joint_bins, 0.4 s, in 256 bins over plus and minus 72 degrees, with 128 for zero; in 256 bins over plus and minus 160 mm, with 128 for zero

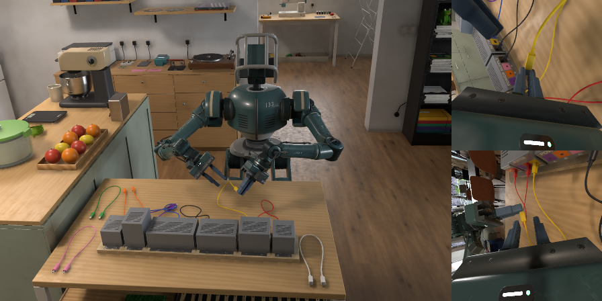R joints 51 43 -34 96 95 -76 24, 526 -140 165, 21 76 -61, 32 -65 -69, 28. L joints 73 22 -70 92 70 -61 -80, 543 -53 126, 34 -59 -74, -42 60 -67, 7. Torso joints 303. Base. Camera 1988 46 1020, -89 -10 -44, -9 100 -4

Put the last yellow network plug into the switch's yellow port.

125 125 127 128 129 130 126 64 128 125 128 123 129 131 119 0 128 128 128 128
